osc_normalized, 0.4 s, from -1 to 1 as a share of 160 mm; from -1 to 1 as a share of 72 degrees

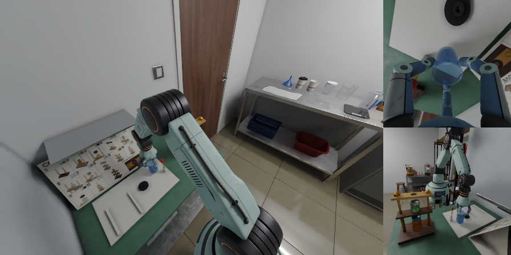R 544 32 102, 1 0 -100, 99 14 1, 52, tips 0 -34 146, 29 18 146, -30 17 146. Base. Camera 33 154 781, 58 -51 -64, -66 -75 0

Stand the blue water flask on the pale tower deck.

[-0.005, -0.016, 0.472, 0.002, 0.002, 0.004, 0.47, 0.000, 0.000, 0.000, 0.000, 0.000, 0.000, 0.001, 0.006, -0.003, 0.000, 0.000, 0.000]
